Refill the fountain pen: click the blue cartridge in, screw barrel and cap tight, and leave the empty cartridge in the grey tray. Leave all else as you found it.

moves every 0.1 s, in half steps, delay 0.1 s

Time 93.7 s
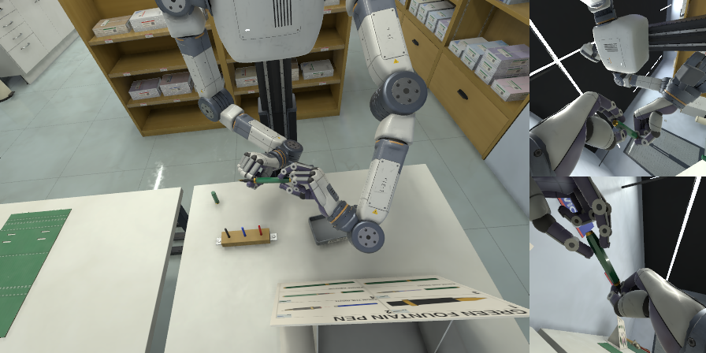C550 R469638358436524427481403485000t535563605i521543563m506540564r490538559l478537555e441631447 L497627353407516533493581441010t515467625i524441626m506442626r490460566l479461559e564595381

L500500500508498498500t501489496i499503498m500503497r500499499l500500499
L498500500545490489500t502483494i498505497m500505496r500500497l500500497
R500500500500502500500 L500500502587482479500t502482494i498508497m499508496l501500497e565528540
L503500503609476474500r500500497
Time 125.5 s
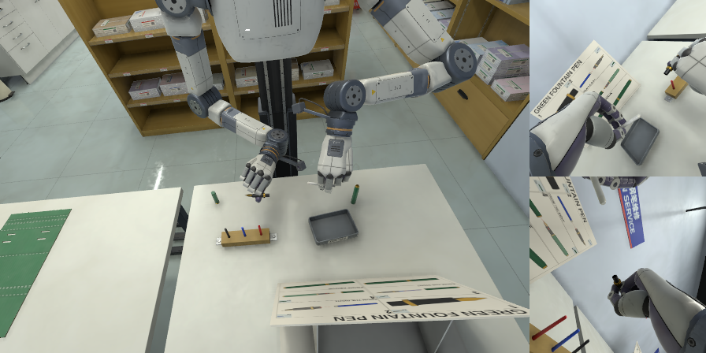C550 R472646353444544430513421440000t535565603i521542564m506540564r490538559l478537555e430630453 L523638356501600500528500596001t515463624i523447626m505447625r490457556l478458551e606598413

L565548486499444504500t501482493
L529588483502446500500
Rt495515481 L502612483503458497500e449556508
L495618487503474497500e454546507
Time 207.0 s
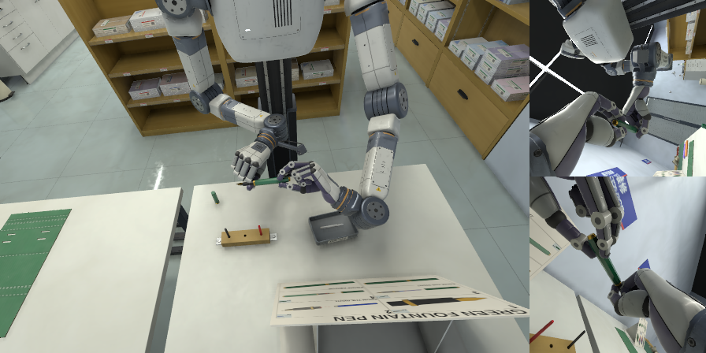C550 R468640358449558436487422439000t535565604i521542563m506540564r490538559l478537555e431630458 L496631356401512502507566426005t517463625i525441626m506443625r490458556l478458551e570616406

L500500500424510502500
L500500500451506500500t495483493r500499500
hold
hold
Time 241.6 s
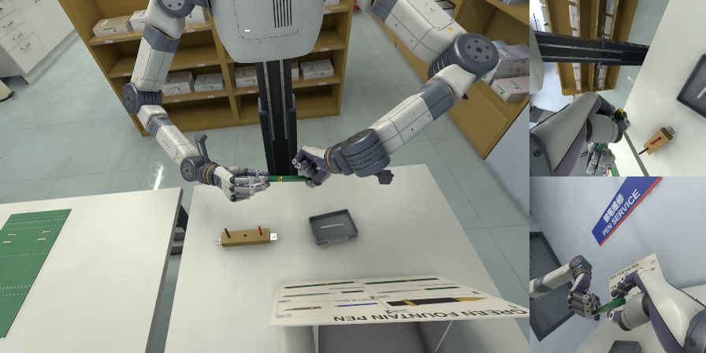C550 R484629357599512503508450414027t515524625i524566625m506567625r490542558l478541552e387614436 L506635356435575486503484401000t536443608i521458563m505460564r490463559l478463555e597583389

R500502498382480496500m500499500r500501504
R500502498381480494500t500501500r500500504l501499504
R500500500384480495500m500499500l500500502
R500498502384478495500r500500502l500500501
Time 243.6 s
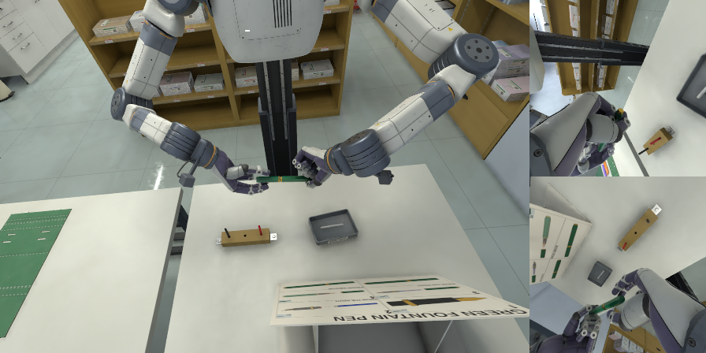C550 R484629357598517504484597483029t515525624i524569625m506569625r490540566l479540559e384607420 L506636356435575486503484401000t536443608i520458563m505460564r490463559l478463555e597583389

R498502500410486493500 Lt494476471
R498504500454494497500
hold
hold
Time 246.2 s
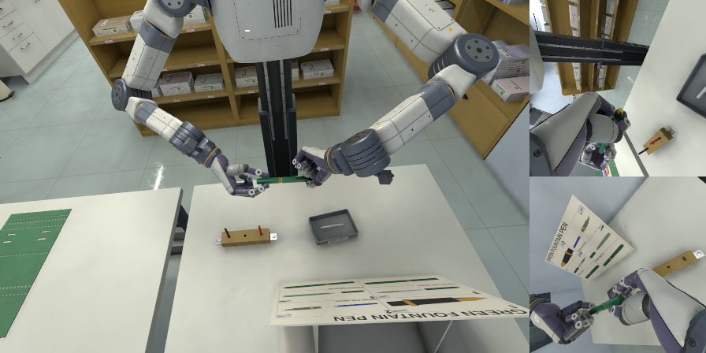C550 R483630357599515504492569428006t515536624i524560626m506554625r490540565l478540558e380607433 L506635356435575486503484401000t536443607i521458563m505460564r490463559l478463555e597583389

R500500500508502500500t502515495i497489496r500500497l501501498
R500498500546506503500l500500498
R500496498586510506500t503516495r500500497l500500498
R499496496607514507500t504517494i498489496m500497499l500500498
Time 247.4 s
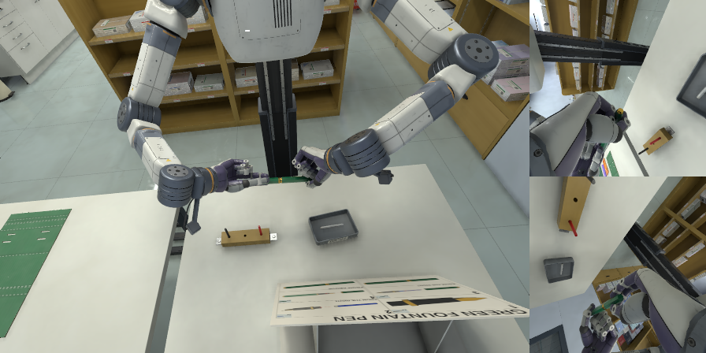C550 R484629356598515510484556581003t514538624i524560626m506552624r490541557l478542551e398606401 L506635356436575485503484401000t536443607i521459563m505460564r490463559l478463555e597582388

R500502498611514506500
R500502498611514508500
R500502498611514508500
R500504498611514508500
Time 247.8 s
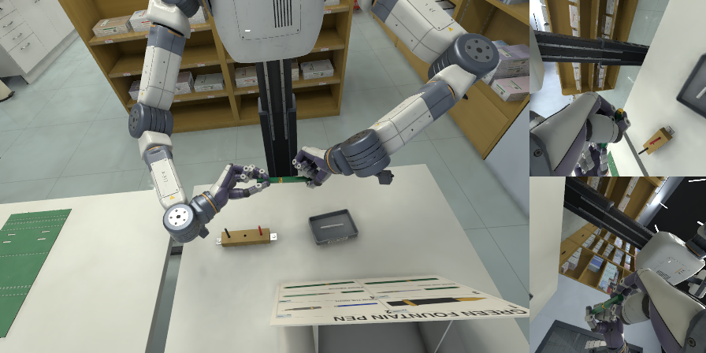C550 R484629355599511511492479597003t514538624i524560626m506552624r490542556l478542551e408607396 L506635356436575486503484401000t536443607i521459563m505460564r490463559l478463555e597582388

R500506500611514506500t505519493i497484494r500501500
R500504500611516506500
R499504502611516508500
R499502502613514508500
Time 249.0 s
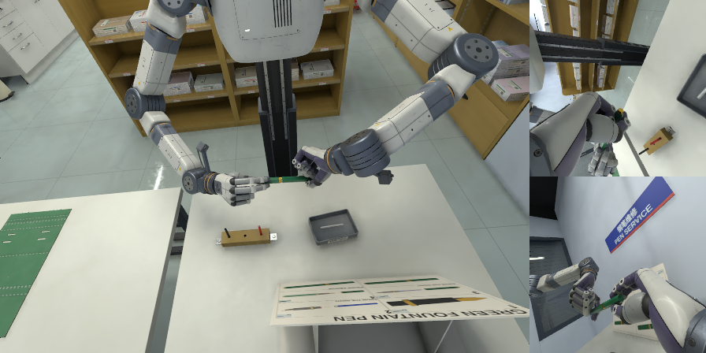C550 R484631356600509503508444418003t511539624i525559626m506553625r490543556l478542551e388614432 L506635356435575486503484401000t536443607i521459562m505460564r490463559l478463555e597582389

R502500500500500502500 Li499502502
Li499502503
hold
Rt513518493m500497499
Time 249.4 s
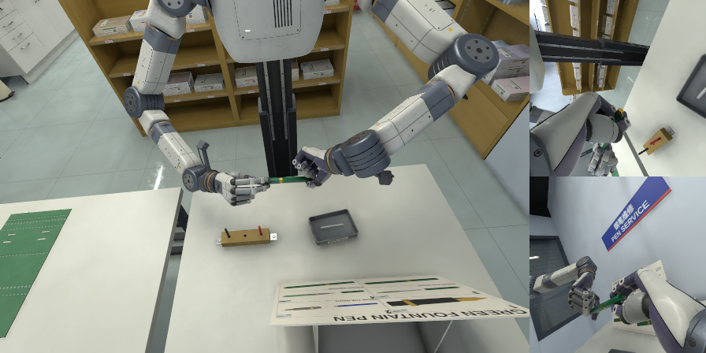C550 R484631356599510503508445417002t511539624i525559626m505552625r490543556l478542551e387613433 L506636356436575486503484401000t536443607i520458562m505460564r490463559l478463555e597582389

hold
Lt493477486
Lt493476485
hold
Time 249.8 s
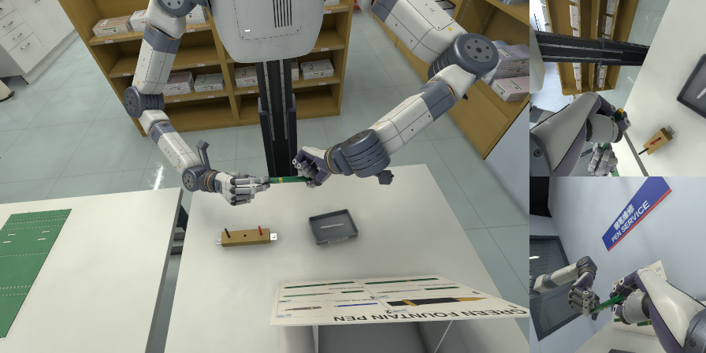C550 R484631356599510503508445417002t512539624i525559626m505552625r490543556l478542551e387613433 L506635356435575486503484401000t536443608i520458562m505460564r490463559l478463555e597582389

R500500500i496483493m501500499 Lt492478483
Rt504512495i497486494m500499498 Lt492480485
Rt501507498i498489496m500502500r500500499 Li500500504
Lt493479486
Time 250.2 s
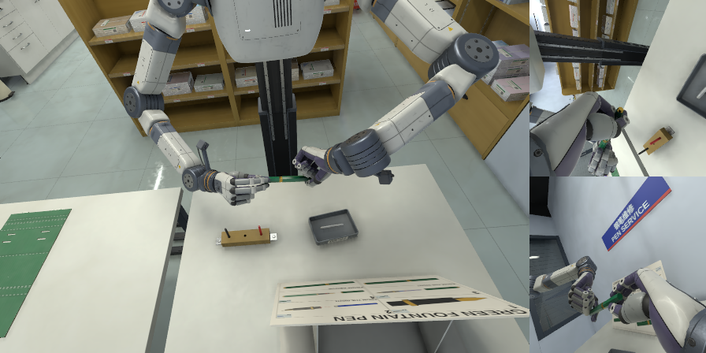C550 R484631356599510503508445417003t518538624i524561626m506550623r490543556l478542551e387613433 L506635356435575486503484401000t537439611i520459561m505460564r490463559l478463555e597582389

hold
Rt502509497
hold
hold
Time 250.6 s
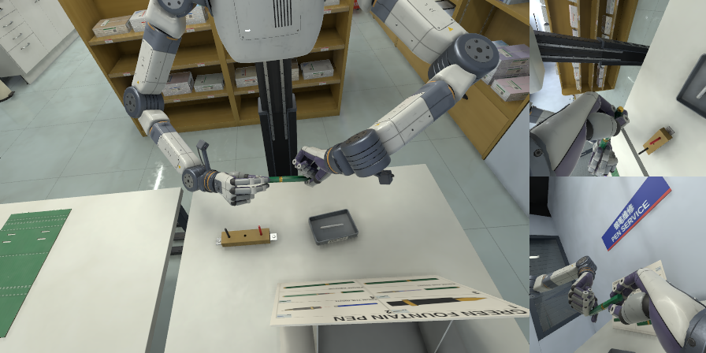C550 R484631356599510503508445417005t517536625i524560626m506551623r490543556l478542551e387613433 L506635356435575486503484401000t537439612i520458562m505460564r490463559l478463555e597582389

Rt501505499i499495499
Rt500500501i500499500
Rt500498500i500502500m500502500
R496500499t500496499i500504499m500505500
R477496497t500490499i500510499m500513501r500499502l500499501
R456492496500502502500t499486499i499513499m500517501r500498506l501498505
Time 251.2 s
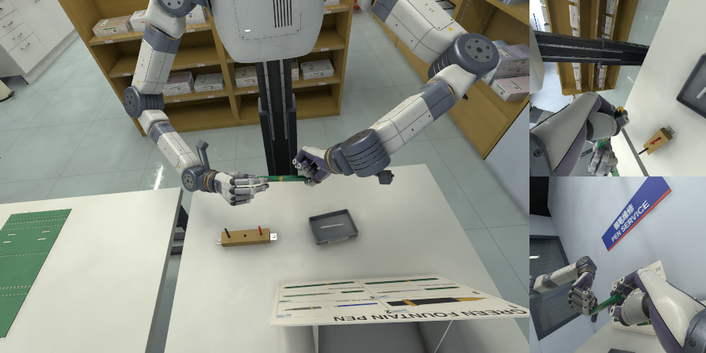C550 R483631356599510503508445417011t516533624i525563626m506555623r490543556l478542551e387613433 L506635356435575486503484401000t537439612i520458563m505460564r490463559l478463555e597582389

R452486505505504519500t499490500i499507500m500514501r500499504l500499503
R462482513508508541500r500499503l501499505
R482478519509512562500m501503501r500499505l500499504
R499478523506518575500
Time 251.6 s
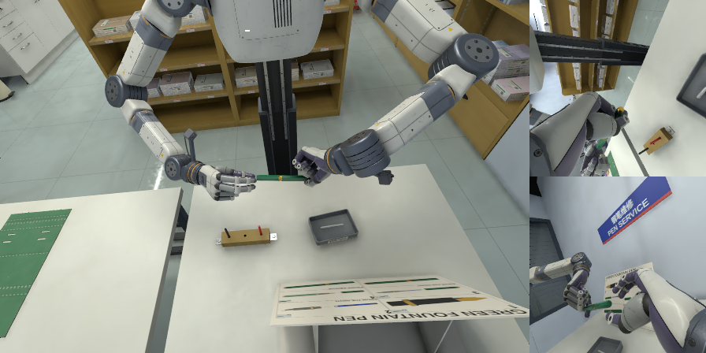C550 R474629357595530500515451414035t515521624i524573625m506571625r490541561l478540556e377604435 L506635356435575486503484401000t537439612i520458563m505460564r490463559l478463555e597582389

R510478522497522579500r500500504l500499502
R513482521484522578500l501500501
R518486524468522574500l501500501
R521490526457520568500e530540487
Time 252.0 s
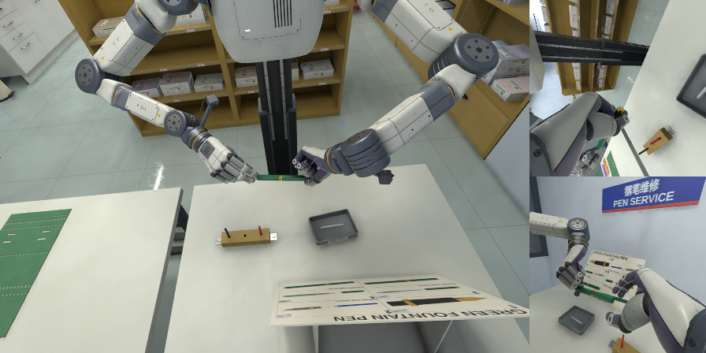C550 R475626361564575484527458414036t515521624i524572625m507572625r490540566l479539559e366589430 L506635356435575486503484401000t537439612i520458563m505460564r490463559l478463555e597582389

R527494526446524558500e556580509
R528496524439530546500e577604537
R529500520437534530500e594616580
R529506516440534517500e597600594
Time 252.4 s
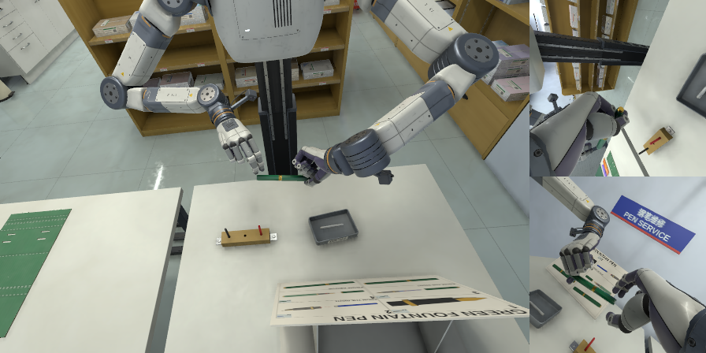C550 R479625365527578444532438429036t515521624i524572625m507571625r490540566l479539559e376603432 L506635356435575486503484401000t537439612i520458563m505460564r490463559l478463555e597582389

R531514509442536508500e599580579
R540518503442536498500e607568550
R541518498451530493500
R527512500474516494500m500501500
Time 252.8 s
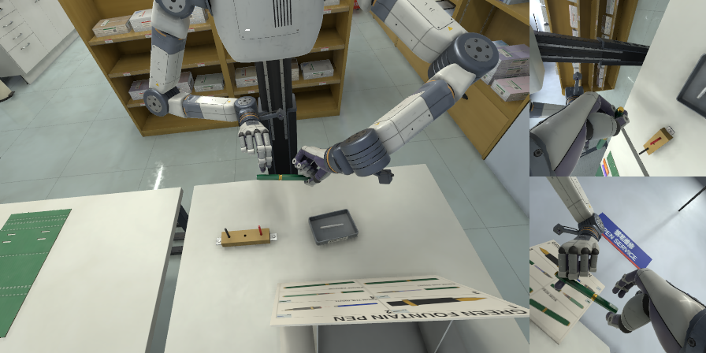C550 R485625365506548413518413453036t515521624i524572625m507571625r490540566l479539559e396620447 L506635356435575485503484401000t537439613i520458563m505460564r490463559l478463555e597582389

hold
hold
hold
hold
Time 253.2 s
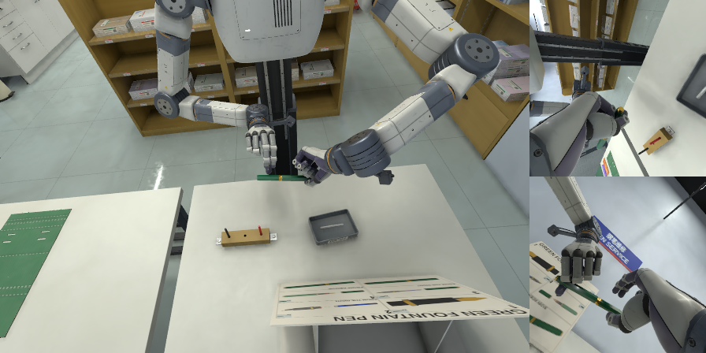C550 R487626365502542409514410459036t515521624i524572625m507572625r490540566l479539559e403624448 L506635356435575486503484401000t537439612i520458563m505460564r490463559l478463555e597582389

hold
R504494493521506503500
R505488486545512506500
R505484486555514505500e561522516
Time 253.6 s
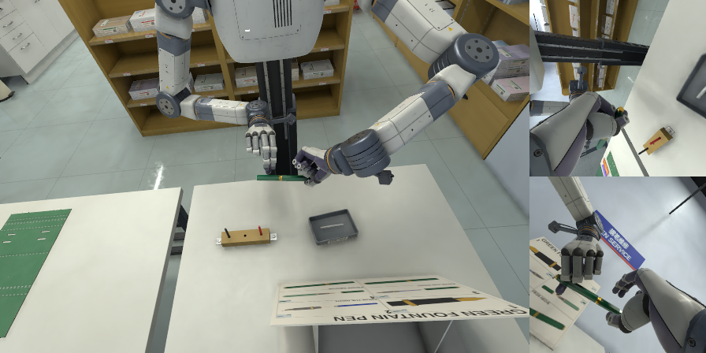C550 R487626364499551414514415450036t515521624i524572625m507572625r490540566l479539559e405625449 L506635356435575486503484401000t537439613i520458563m505460564r490463559l478463555e597582389

R505486488555514505500e574524499
R505488486555514505500e586522483
R504488485551514506500e592518473
R506492490532506505500
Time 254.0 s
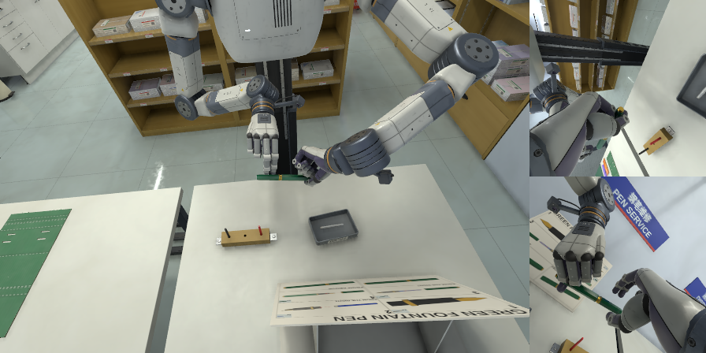C550 R488624362489580441510442419036t515521624i524572625m507572625r490540566l479539559e420629450 L506635356435575486503484401000t537439613i520458563m505460564r490463559l478463555e597582389

R504498499513502503500
hold
hold
hold
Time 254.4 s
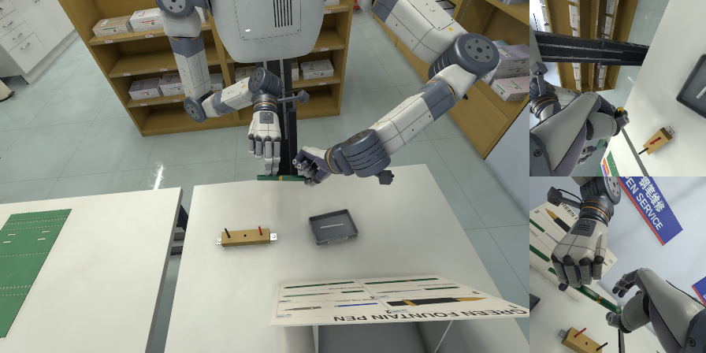C550 R488624362487586450509451413036t515521624i524572625m507572625r490540566l479539559e428631447 L506635356435575486503484401000t537439613i520458563m505460564r490463559l478463555e597582389

hold
hold
R499510494
R495518489
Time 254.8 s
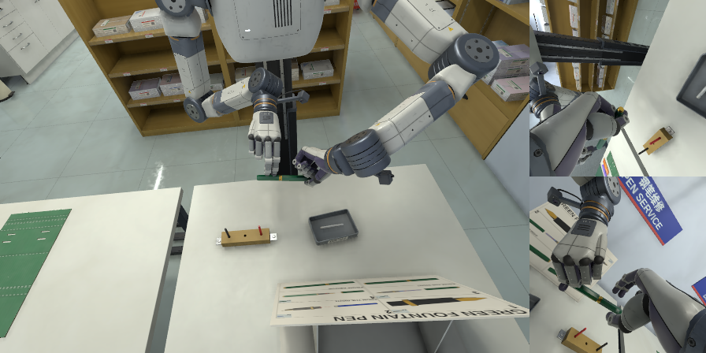C550 R488624362487585450509451414036t515521624i524572625m507572625r490540566l479539559e428631447 L506635356435575486503484401000t537439613i520458563m505460564r490463559l478463555e597582389

R495522487
R495520487
hold
R500504498
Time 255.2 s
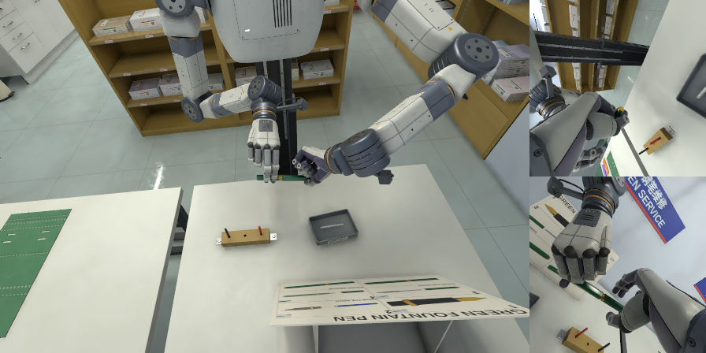C550 R487628359486585450509451414036t515521624i524572625m507572625r490540566l479539559e426630447 L506635356435575486503484401000t537439613i520458563m505460564r490463559l478463555e597582389

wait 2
R500500500
hold
Rt500505500i500495500m500495500
hold
Ri500495500m500495500
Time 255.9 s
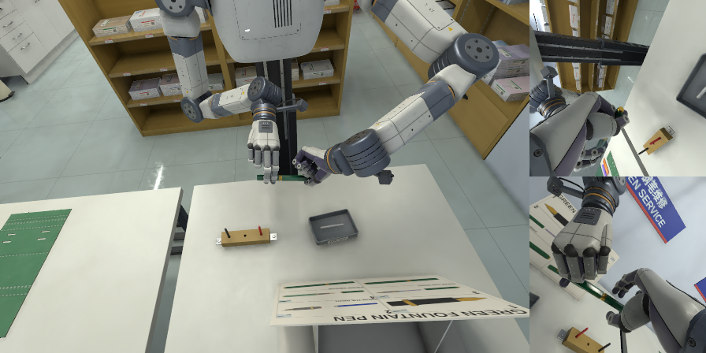C550 R487628359487585450509451414031t516524624i524570626m507570625r490540566l479539559e426630447 L506635356435575486503484401000t537439613i520458563m505460564r490463559l478463555e597582389

Rt499504500i500495500m500495500
Rt499504500i500495500m500495500
Rt500504500i500494500m500494500
Rt500504500i500494500m500494500
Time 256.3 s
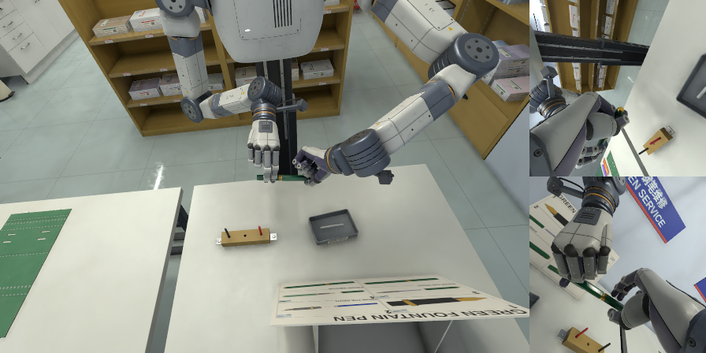C550 R487628359487585450509451414020t515529624i524563626m507564626r490540566l479539559e426630447 L506635356435575486503484401000t537439613i520458563m505460564r490463559l478463555e597582389

Rt500504500i500494500m500494500
Rt500504500i500494500m500494500
Rt500501499i500498499m500499499
Rt501506498i499497498m499498498r500500499
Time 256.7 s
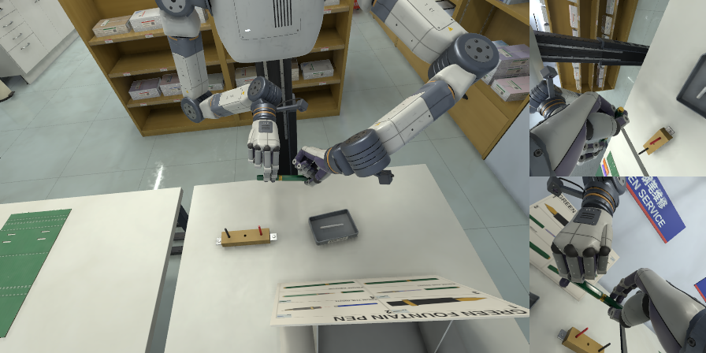C550 R487628359487585450509451414013t515530625i524558626m507558626r490540566l479539559e426630447 L506635356435575486503484401000t537439612i520458563m505460564r490463559l478463555e597582389

Rt501512497i499496498m499496498r500500497l500500498
Rt501514496i499494498m499494498
Rr500500497l501500497
Ri499492498m500493497r500500497
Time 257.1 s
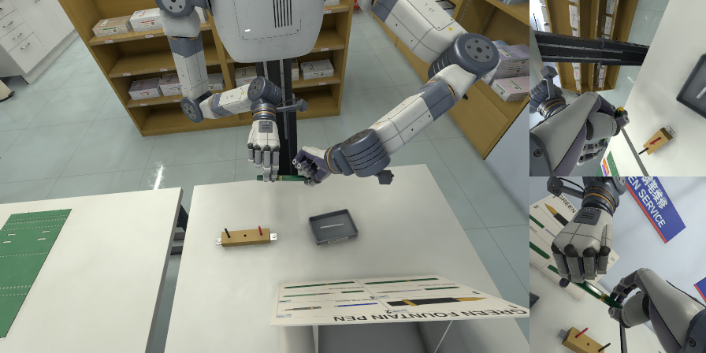C550 R487628359487585450509451414010t515533624i524558625m506558626r490540563l479539557e426630447 L506635356435575486503484401000t537439612i520458563m505460564r490463559l478463555e597582389

Rr500500497l501501498
Rr500500497l500500498
Rt501513496r500500497l500500498
hold
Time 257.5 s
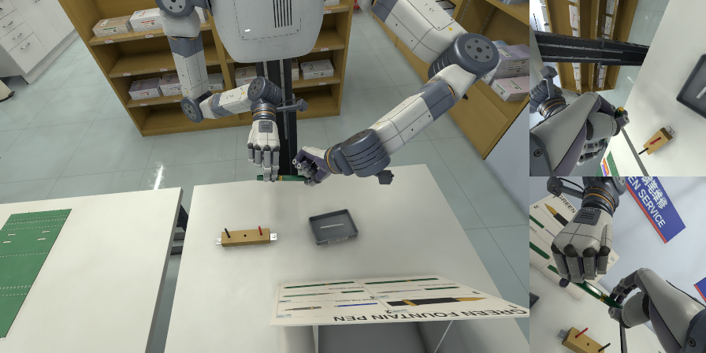C550 R487628359487585450509451414010t515532624i524557626m506557625r490540560l479540555e426630447 L506635356435575486503484401000t537439612i520458563m505460564r490463559l478463555e597582389

Rr500501498l500501498 Lt501524512i500500501
Lt501540514
Lt501542512
Rr499501499l500501499 Lt500529504
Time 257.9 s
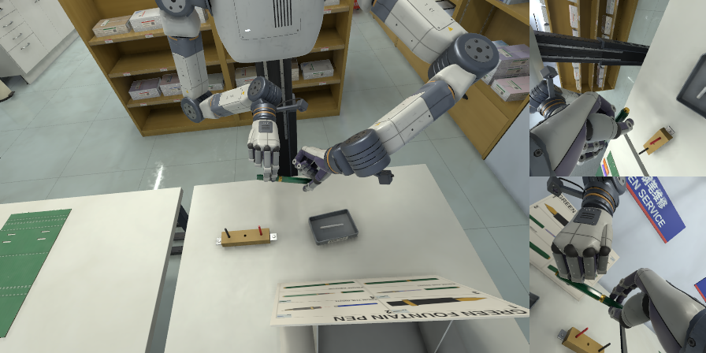C550 R487628359487585450509451414010t515532624i524557626m506557625r491541558l479540552e426630447 L506635356435575486503484401000t537465625i520458564m505460564r490463559l478463555e597582389

Lt500504500
Lt500494499
Rr500501499l500501499 Lt500492499
Lt500494499
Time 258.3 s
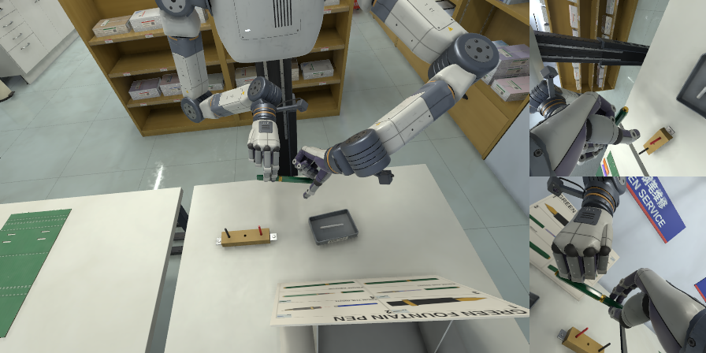C550 R487628359487585450509451414010t515532624i524557626m506557625r490542557l478541552e426630447 L506635356435575486503484401002t538476626i520458564m505460564r490463559l478463555e597582389

Lt500496499
Lt500496499
Lt500497499
Lt500497499
Lt500497499
L506500501t500497499
R500500500500500498500 L519500502
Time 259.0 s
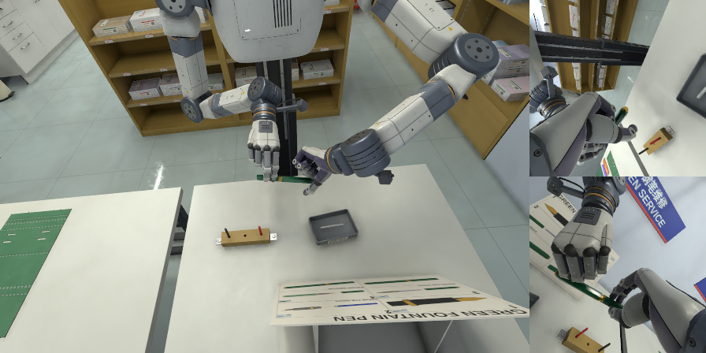C550 R487628359487585450509451414010t515532624i524557626m506557625r490542556l478542551e426630447 L506635356435575486503484401000t538469624i520458564m505460564r490463559l478463555e597582389

L531500501t500498499
L539504501
L541506500t500498499
L543506500
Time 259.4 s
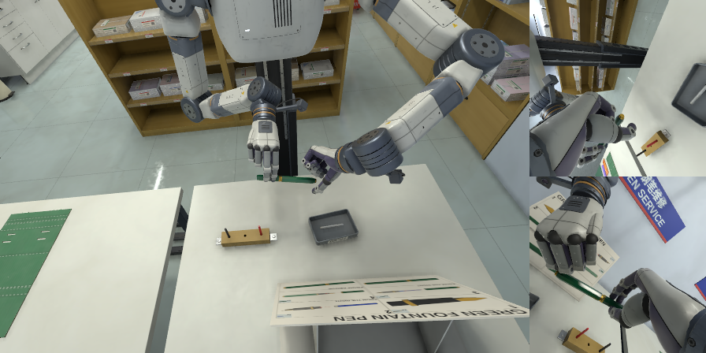C550 R487628359487585450509450414010t515532624i524557626m506557625r490542556l478542551e426630447 L513636357435575486503484401000t537466623i520458564m505460564r490463559l478463555e601582391

L549506500t500498499
L562506501
R479514507504498499500 L575498504
R443540520511492495500 L586488508t500498499
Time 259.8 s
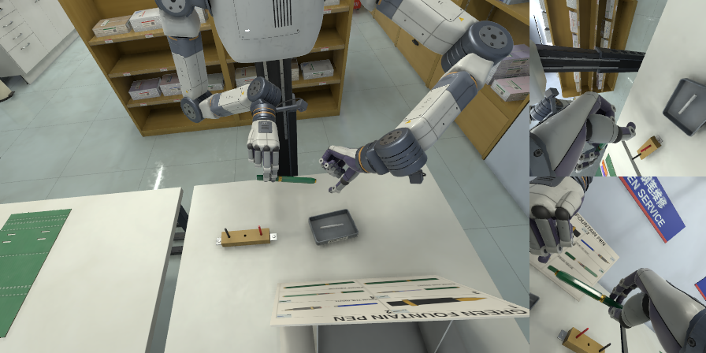C550 R487628359488586450509450414010t515532624i524557626m506557625r490542556l478542551e426630447 L525637357435575485503484401000t537465622i520458564m505460564r490463559l478463555e607580396

R416560529520490491500e385470536 L591476511
R408570528528492487500e383462528 L586466514
R413578523536500487500e406462519 L586460514t500499499
R425584520543508490500e436470509 L584456515t500498499
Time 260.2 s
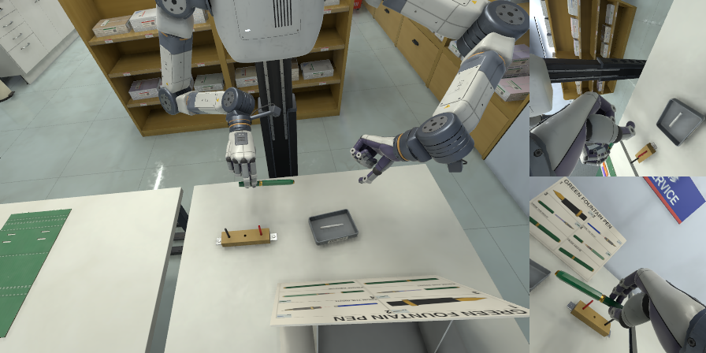C550 R470642365496593464511464407010t515532624i524557626m506557625r490542556l478542551e406625453 L544631359435575485503484401000t537463621i520458564m505460564r490463559l478463555e617574405

R436592516545518491500 L586452514
R448602513544526495500 L582448517
R463604509534524498500 L577446518
R477604506518516500500 L575442519
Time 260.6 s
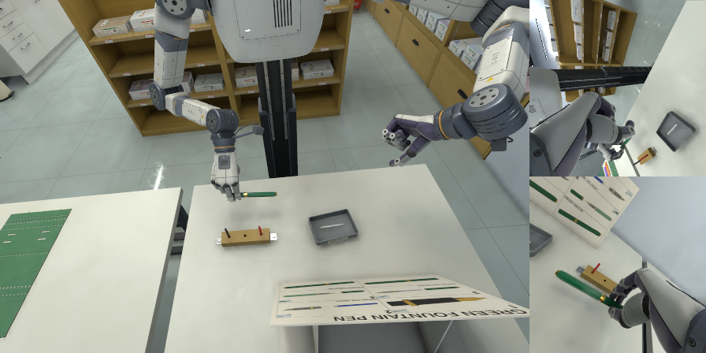C550 R458663369499600495496495400010t515532624i524557626m506557625r490542556l478542551e398621455 L561621363435575485503484401000t537461620i520458564m505460564r490463559l478463555e625566414

R488592503506508501500e512506505 L573442519
R494572501 L573440519
R498544500 L557452515
R502520501 L531476507
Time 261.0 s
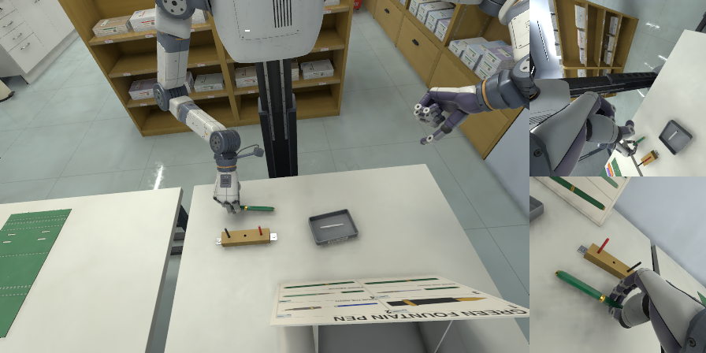C550 R455680370499600500491500400010t515532624i524557626m506557625r490542556l478542551e401622456 L577608367435575485504483401000t537461620i520458564m505460564r490463559l478463555e630559424

hold
hold
Rt502513496i498493497m500495497r500501500
hold
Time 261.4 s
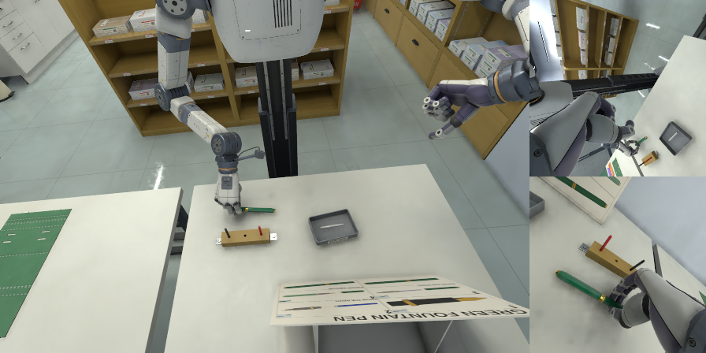C550 R455682370499600500491500400010t515532624i524557626m506557625r490542556l478542551e402623456 L579607367435575485503484401000t537461620i520458564m505460564r490463559l478463555e631558425

R500498500
hold
R500498500
hold
hold
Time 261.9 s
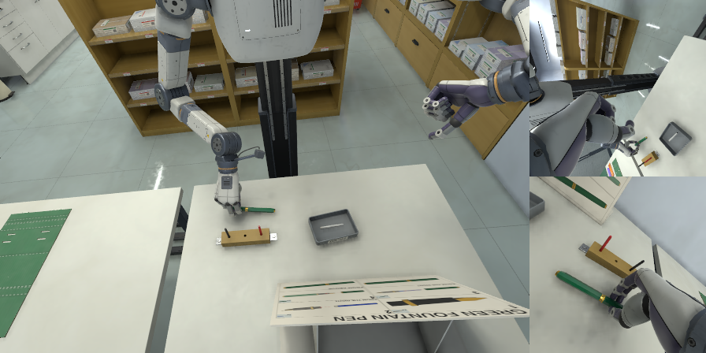C550 R455681370499600500491500400010t515532624i524557625m507557625r490543556l478542551e402623456 L579607367435575486503484401000t537461620i520458564m505460564r490463559l478463555e631558425

hold
R500504500
R500508500
R500510500
R500508500
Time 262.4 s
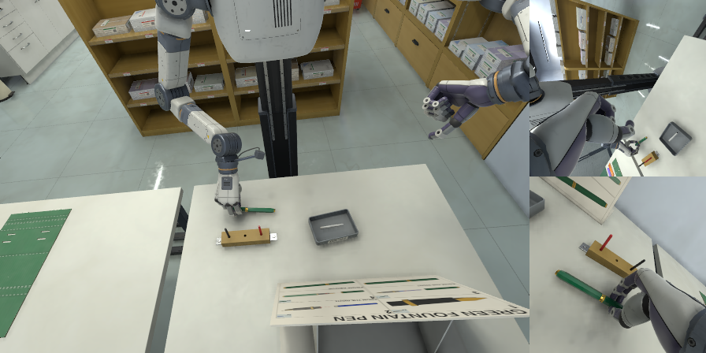C550 R455682370499600500491500400010t515532624i524557625m507557625r490543556l478542551e402623456 L579607367435575486503484401000t537461620i520458564m505460564r490463559l478463555e631558425

R500508500
R500510500
R500510500
R500500500
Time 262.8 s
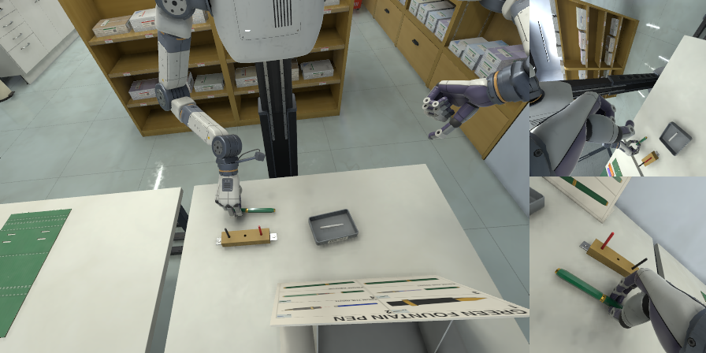C550 R455684370499600500491500400010t515532624i524557625m507557625r490543556l478542551e402623456 L579607367435575486503484401000t537461620i520458564m505460564r490463559l478463555e631558425

hold
hold
hold
hold
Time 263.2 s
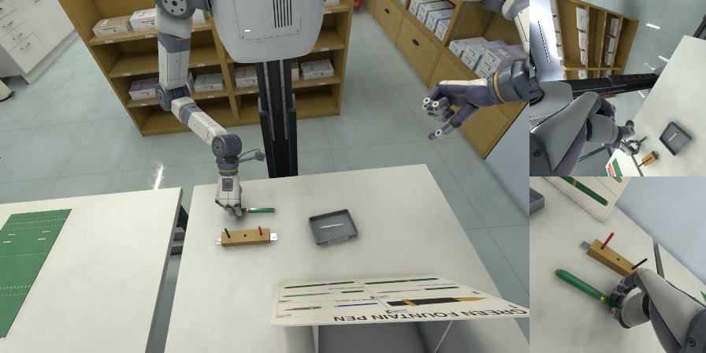C550 R456684370499600500491500400010t515532624i524556625m507557625r490543556l478542551e402623456 L579607367435575486503484401000t537461620i520458564m505460564r490463559l478463555e631558425

hold
Rt502511497i499495498m499496499
Rt501504499i500498499m500499499
Rt500499500i500501500m500501500
